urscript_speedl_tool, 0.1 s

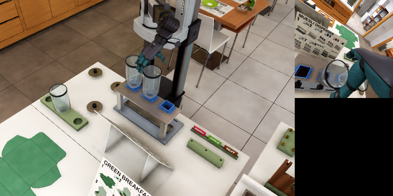R 75 884 1040, 10 99 7, -85 12 -51, 93, tips 15 -21 116, 21 114 112, 4 116 116, -13 116 113, -29 112 91. Base. Camera 2067, 4 73 68, 100 -6 0

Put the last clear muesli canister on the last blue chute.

speedl(in_tool([-0.039, 0.083, -0.051, -0.02, 0.01, 0.09]), a=5)
rq_move(1)
set_thumb([0.003, -0.024, -0.007])
set_index([-0.001, 0.019, -0.012])
set_middle([-0.001, 0.024, -0.009])
set_ring([-0.001, 0.019, -0.009])
set_little([-0.001, 0.019, -0.025])
set_base([0.000, 0.000, 0.00])
